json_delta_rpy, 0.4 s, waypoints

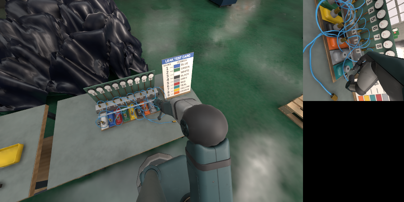R 165 573 902, 41 8 -91, -38 92 -10, 9, tips 17 30 106, 18 65 107, 7 43 75. Base. Head 70 60. Camera -39 236 1643, 17 47 -87, 94 -34 0

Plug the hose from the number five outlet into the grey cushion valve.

{"arm": {"position": {"x": 0.2, "y": -0.1, "z": -0.6}, "rotation": {"roll": 0.5, "pitch": 0.5, "yaw": -0.4}, "thumb": {"thumb_x": 0.1, "thumb_y": -0.4, "thumb_z": 0.9}, "index": {"index_x": -1.0, "index_y": -0.3, "index_z": 0.1}, "middle": {"middle_x": 0.0, "middle_y": 0.1, "middle_z": -0.7}}, "base": {"forward": 97.5, "left": 0.0, "turn_left": 0.0}}
